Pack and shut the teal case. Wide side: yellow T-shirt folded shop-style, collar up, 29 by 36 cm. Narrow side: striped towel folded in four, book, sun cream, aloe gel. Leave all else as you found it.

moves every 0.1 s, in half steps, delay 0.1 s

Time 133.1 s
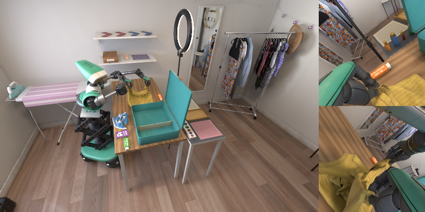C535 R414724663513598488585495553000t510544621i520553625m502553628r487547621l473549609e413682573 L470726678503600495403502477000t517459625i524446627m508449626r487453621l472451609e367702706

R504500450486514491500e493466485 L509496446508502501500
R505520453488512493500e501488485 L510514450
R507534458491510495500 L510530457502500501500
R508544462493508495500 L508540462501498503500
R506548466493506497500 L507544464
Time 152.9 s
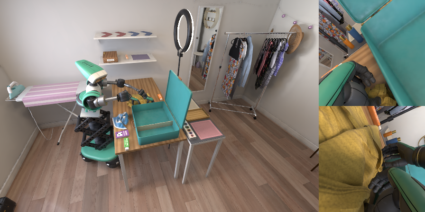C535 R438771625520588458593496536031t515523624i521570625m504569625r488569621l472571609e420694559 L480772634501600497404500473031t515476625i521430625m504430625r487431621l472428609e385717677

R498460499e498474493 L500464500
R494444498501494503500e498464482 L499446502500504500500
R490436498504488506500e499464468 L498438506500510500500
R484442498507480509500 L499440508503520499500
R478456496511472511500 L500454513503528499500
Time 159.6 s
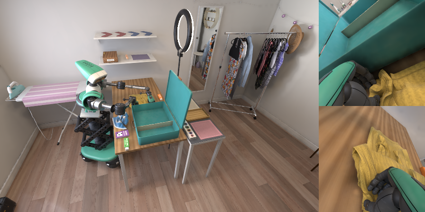C535 R429775622500600494501506600018t515531624i521564625m504563625r488564621l472565609e418703520 L480775634500600500453500588021t514473625i521437626m504437626r487436621l472435609e389718662

Rt500504500i500496500m500495500r500496500l500495500 Li500506500m500506500r500504500l500505500
Rt500505500i500495500m500495500r500496500l500495500 Li500507500m500506500r500504500l501506500
Rt500505500i500495500m500496500r500496500l500495500 Li500508499m500506499r500504500l501506500
Rt500506500i500494500m500495500r500496500l501495500 Li500509499m500506499r500504500l500506500
Rt500506499i500499499m500495500r500496500l501495500 Li500508499m500506500r500505500l500505500
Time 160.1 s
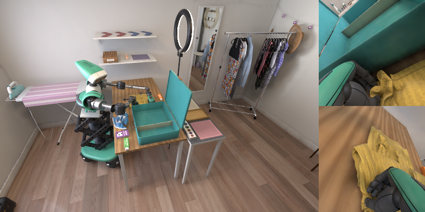C535 R429775622500600493501507600007t515535625i521558626m504557625r488558621l472557609e418703520 L480775634500600500453500588014t514474625i521444626m504446626r487442621l473444609e389718661

Rt500507499i500500499m500495500r500496500l500495500 Li500507498m500505500r500505500l500505500
Rt500508499m500495500r500496500l500495500 Lt501489498i499507498m500502499r500507500
Rm500495500r500496500 Lt503473492i498514494m501505496r500507500
Rm500499499r500496500l500499500 Lt505460483i497520490m501508494
Rt502518493i500492498m501495497r500497500l500501500 Lt506460481i498522489m501510495
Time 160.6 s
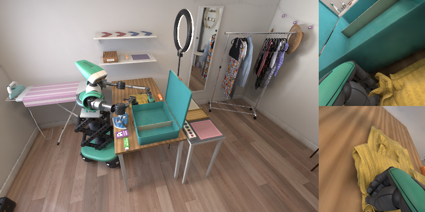C535 R429775622500600493501507600000t514539626i521557625m504552626r488552622l472549609e418703520 L480775634500600500453500588004t514470624i520451625m504452625r487451622l472451609e389718662

Rt504533484i499485494m501491495r500498500 Lt506461481i498523488m501510495
Rt506542475i499479490m501487493 Lt505460481m502511495
Lt505459480i497523488m502512494
R502510494t506540476
Rm503488494 Lt506458479
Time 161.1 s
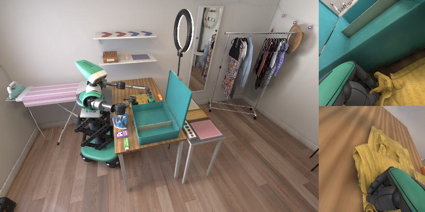C535 R429775621500600493501507600000t514542624i518557625m502552625r488549621l472550609e418703520 L480775634500600500453500588001t515468624i521451625m502453625r487453621l472451609e389718662

Li497524487
R502510494
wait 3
R502510494
hold
R501510496
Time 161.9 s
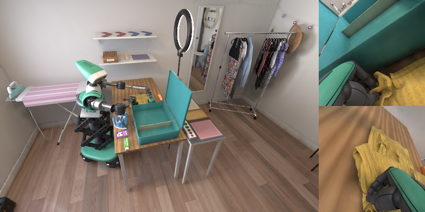C535 R429775621501600493501507600000t515543624i518557625m505552626r488548621l472550609e418703520 L480775634500600500453500588001t515467624i521450625m502453625r487453621l472451609e389718662

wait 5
R501500496 L500502500
R499488497 L502490501
R499474502e500482500 L503476503
R497460503e499476497 L502460505
R494456504e499480497 L500454506
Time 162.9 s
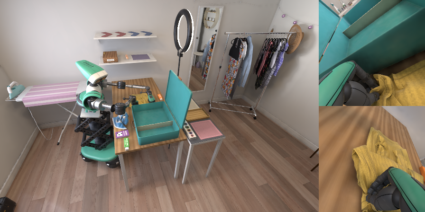C535 R429772621500600492502508600000t515543624i518557625m505552626r488548621l472550609e418701519 L481772634500600500453500588001t515467624i521450626m502453625r487453621l472451609e389717663

R494456504e498482499 L500456506e503474510
R497458503e498482499 L502458505e504472501
R499460504 L504458508
R497468503 L501470503
R497476501 L501478503
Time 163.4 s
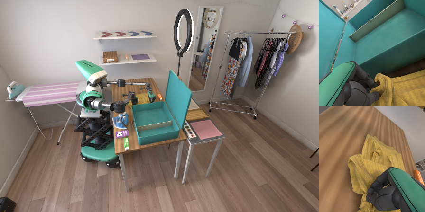C535 R428760622500600492502508600000t515543624i518557625m505553626r488548621l472550609e418696519 L481760636500600500452500588001t515467624i521450626m502453625r487453621l472451609e390711665

L499488502
R499496502
R499500502
hold
hold
hold
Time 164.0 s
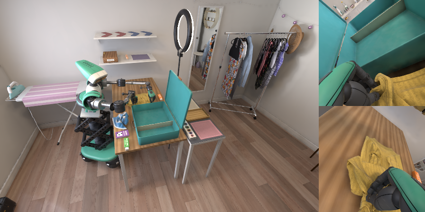C535 R428758622500600492502508600000t515543624i518557625m505553626r488548621l472550609e418695519 L481758636500600500453500588001t515467624i521450626m502453625r487453621l472451609e390710665

hold
L499500497
hold
L500500500
hold
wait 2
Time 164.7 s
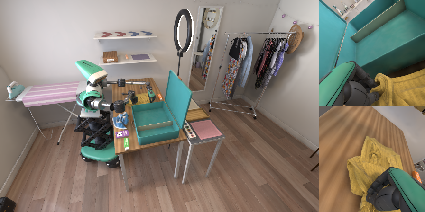C535 R428758622500600492502508600000t515543624i518557625m505553626r488548621l472550609e418695519 L481758636500600500453500588001t515467624i521450626m502453625r487453621l472451609e390710665

hold
R501486498 L500488500500496500500
R501474498 L500474500498492499500
R499462497500502500500 L500460500497488497500
R499452497500504500500 L500452500495484496500
R500440496502504501500e493474491 L503442499495482496500
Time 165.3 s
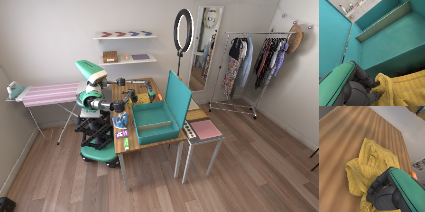C535 R428752622500600492503508600000t515543624i518557625m505553626r488548621l472550609e417694518 L482752636501600498446502584001t515467624i521450626m502453625r487453621l472451609e389710669

R500434494502504501500e491468490 L503434497495480496500
R502430490500504500500e491472490 L503430493493478495500
R503430486498504499500 L506430489493478495500
R505432481498504499500 L506430483493480495500
R507432475499504502500 L507432477494480493500
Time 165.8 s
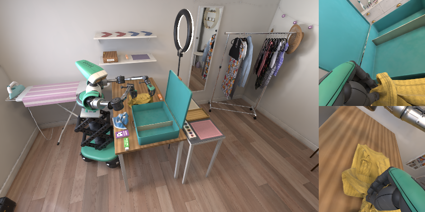C535 R429733619500600493507507600000t515543624i518557625m505553626r488548621l472550609e415687516 L483734634506600494431509572001t515467624i521450626m502452625r487453621l472451609e387706677

R507434470499506502500 L509434471494482493500e499470502
R507436469498506499500e485478484 L509436469496484494500
R510438467498504499500e483474483 L508438467496484494500
R510438467497504501500e487480489 L508436467495484492500
R508442467497504501500e489486489 L507442469495484492500
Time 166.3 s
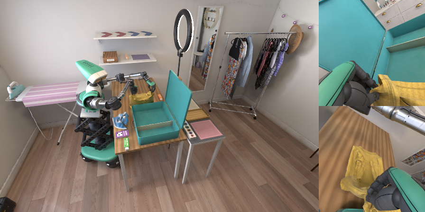C535 R431716611499600492511508599000t515543624i518557625m505553626r488548621l472550609e411681511 L486716626514599490421517559001t514467624i521450626m502452626r487453621l472451609e387697676

R509446471497504501500 L509446471496486494500
R507452475 L508452473496488494500
R506460479498502499500 L506462479498490495500t506460479
R504470482498504499500 L504470482497492497500
R502478488 L502478488497494497500
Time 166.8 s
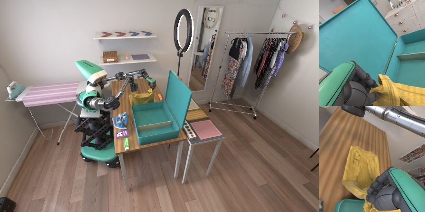C535 R434703604499600490514510598000t515543624i518557625m505553626r488548621l472550609e408678508 L488703619520597489416523549000t514466624i521449626m502452626r487453621l472451609e388691672

R502488494 L502486494
hold
hold
hold
R498498499
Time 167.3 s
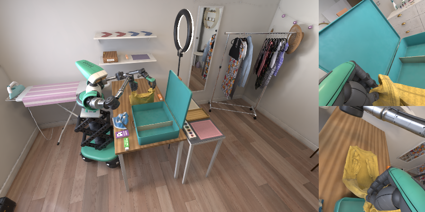C535 R434701603499599490515510598000t515543624i518557625m505553626r488548621l472550609e408678508 L489701618522597488415525547000t514466624i521449626m502452626r487453621l472451609e388689670

hold
hold
hold
hold
hold
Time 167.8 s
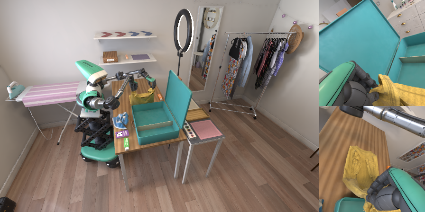C535 R434701603498599490515510598000t515542624i518557625m505553626r488548621l472550609e408677508 L489701618522597488415525547000t514466624i521449626m502452626r487453621l472451609e388689670

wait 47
R497508509 L497508507501500503500
R496518518500498500500 L494518517501502503500
R492528527500496500500 L491526529501504503500
R491534535500494500500 L490532537501504503500
R488538545500494500500e514500526 L488538545501506503500
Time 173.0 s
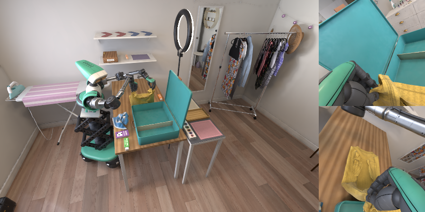C535 R433705607499599490513510599000t515542624i518557625m505553626r488548621l472550609e409678510 L488705622520597489416523549000t514466624i521449626m502452626r487453621l472451609e387692673

R485536552500494500500e515496533 L485538552501506503500
R482528559500494500500e518496543 L481528561502506505500
R481516568e517490551 L480514565502506505500
R480514570500496500500 L480512570503504503500
R480510571503494499500 L480510571501504503500
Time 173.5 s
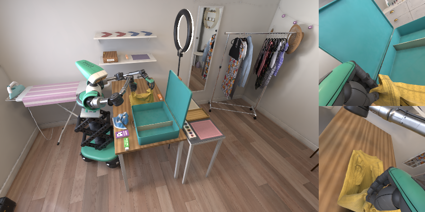C535 R429713623499599489508511599000t515542624i518557625m505553626r488548621l472550609e414677520 L483713638516598490418519554000t514466624i521449626m502452626r487453621l472451609e383698684

R479514569 L480514571501504503500
R481514568503496499500 L479514569501504503500
R481518568502496501500e507496560 L479518569e473510537
R481520568502496501500e504496559 L479520567500502500500e473510537
R480524565503496499500e504502559 L481524568500502500500e470516534
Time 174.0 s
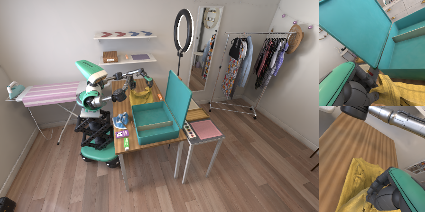C535 R423718642499600490504510599000t515542624i518557625m505553626r488548621l472550609e417677537 L477718657514598490419517556000t514466624i521449626m502452626r487453621l472451609e376702695

R481530563503496499500e502508556 L482528566500504500500e474518529
R481534561503496499500 L481532561
R482538559503496499500 L482538559498502499500
R485542556502496501500 L483542558498502499500
R484544554502496501500 L483546558498502499500
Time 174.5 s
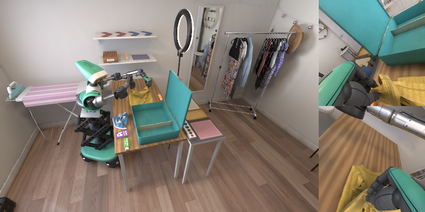C535 R418727659500600492500508600000t515542624i518557625m505553626r488548621l472550609e418679553 L472727674515598489421519558000t514466624i521449626m502452626r487453621l472451609e369707703

R485548552 L484550554499504497500
R486552550503498499500e493520547 L486552550
R487554546503496499500e492522544 L486554548499502497500
R488554545e491528546 L487554546
R487554542502498501500e491532541 L487554542499502497500
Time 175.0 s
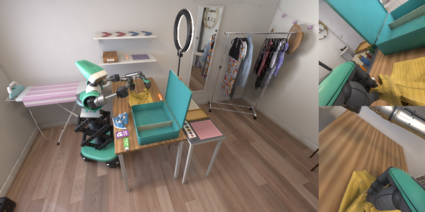C535 R415741673500600493496507600000t515542624i518557625m505553626r488548621l472550609e417685567 L468741689517598487423521560000t514466624i521449626m502452626r487453621l472451609e362714708

R488554538e494548534 L488554538499502497500
R490550533501498498500e494558532 L489550534497502497500
R492546527501496498500e493556530 L491548529
R493542523e492548522 L493542525499500497500
R494538521e490544520 L494538521
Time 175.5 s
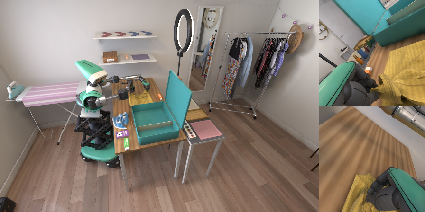C535 R412755682501600493494507600000t515542624i518557625m505553626r488548621l472550609e414698577 L466755698519597485424524560000t514466624i521449626m502452626r487453621l472451609e358720709

R493532519 L493532519498500499500
R494528515500498500500 L494528515
R498522512 L496522511
R498518510 L497518509501502498500
R498510506 L498510506
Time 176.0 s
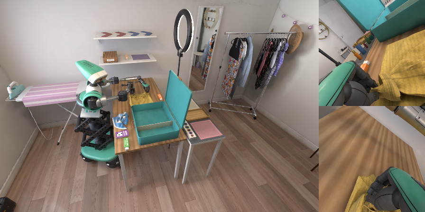C535 R411763687501600493493507599000t515542624i518557625m505553626r488548621l472550609e412706582 L464764703520597484424525560000t514466624i521449626m502452626r487453621l472451609e358724709

hold
hold
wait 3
L499496502
hold
L500498500
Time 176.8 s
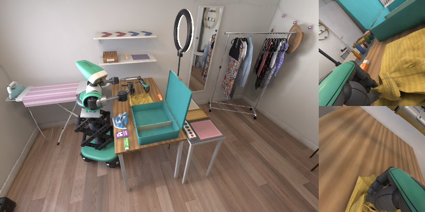C535 R410764687501600493493507599000t515542624i518557625m505553626r488548621l472550609e411707583 L464764703520597484425526561000t514466624i521449626m502452626r487453621l472451609e358724708

hold
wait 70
R501504503 L500504500
R505510504 L497510501
R507514505 L497514501
R507516505 L497516501
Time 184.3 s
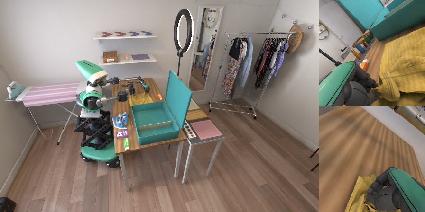C535 R411766688501600493493507599000t515542624i518557625m505553626r488548621l472550609e411708583 L464766703520597484425525561000t514466624i521449626m502452626r487453621l472451609e358725708

R505514504 L497514501
R507512503 L497510501
hold
hold
hold
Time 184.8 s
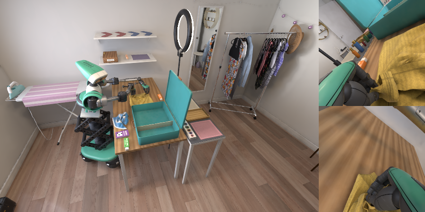C535 R413769689501600493493507599000t515542624i518557625m505553626r488548621l472550609e410710585 L463769704520597484425526561000t514466624i521449626m502452626r487453621l472451609e357726708

hold
hold
L500500500
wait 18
Lt506460480
R499498504t505533481i502482492m500490494r499503501l500503500 L499498504t505465484i497520490m503508495r500497501l499498500
R497498507t502511493i503496497m499504499r499512501l499510501 L498496506t502485494i499502498m501495499r500489501l498490501
R497496509t500486500i502510500m499519502r499524502l498519501 L497496507t500507500i499484500m500477502r499478501l499478501
R495496509t499477501i501515501m499515500r500518500l500518500 L497496509t500515501i499480501m499482500r500479500l500479500
R497496509t499474502i501516501m499515499r501508498l501511499 L497496509t500519501i499480499m500485498l502486499
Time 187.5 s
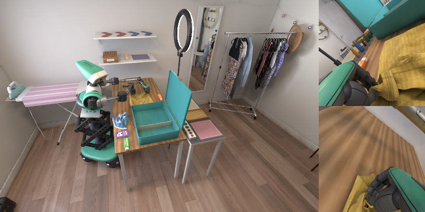C535 R412768690501600493493507599002t516543622i520559624m504559626r487561623l471561610e409710586 L463768705520597484425525561006t515464623i521444626m504443626r487442622l470440611e357726708

R498496510t500487500i501508500r501505498l501508499 L497496509t500511501i500490499m500492498r501493499l502493499
R497494509t500497500i501502500m500504500l501505499 L497496509t500503500i500498499m500496500
R497494507 L497494507t500499500
R497496507 L497494507r500499500
R497494507 L497496507
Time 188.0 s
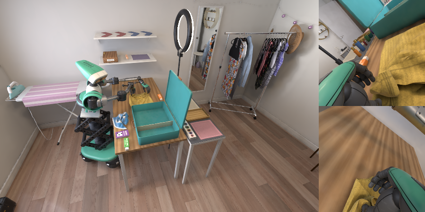C535 R412767693501600493493507599039t515520624i521574625m504573625r488574621l472575609e407710589 L462767707520597484425526561039t515480624i521427625m504427626r488427622l473425609e357725708

R498482506500506500500 L499494504
R499468502500512500500 L499490502e499490504
R499456497500518500500 L500484500
R500448494500524500500 L500482500
R500452487500528500500 L499480497
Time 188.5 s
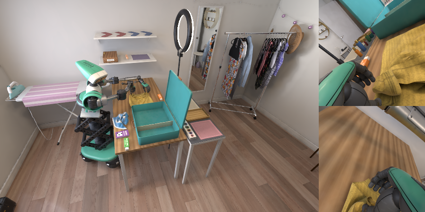C535 R411761694500600493501507600038t515520625i521574625m504573626r488574621l472576609e407706589 L462765709520597484425526561038t515480624i521427625m504427626r487427622l473425609e357723709

R503460480500532500500 L499476497
R505470474500534500500 L500474500
R504478472499536502500e514482473 L500472500
R505484470499536502500e514494475 L498470499
R506486468500536500500e513494477 L499470497
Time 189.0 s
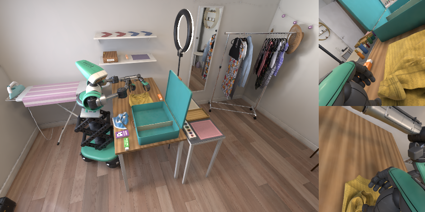C535 R412751688498600494531507595038t515520625i521574625m504573626r488574621l472576609e411698583 L462759708520597484425526561038t515480624i521427625m504427626r487427622l473425609e357721710

R506488468500536500500e511486481 L501470492501500503500
R506490468499536502500 L502470488503502503500
R504492465497536501500 L502472484505504504500
R504490465497536501500 L501472481505504504500
R504490465500534500500e506494485 L500476477506504507500
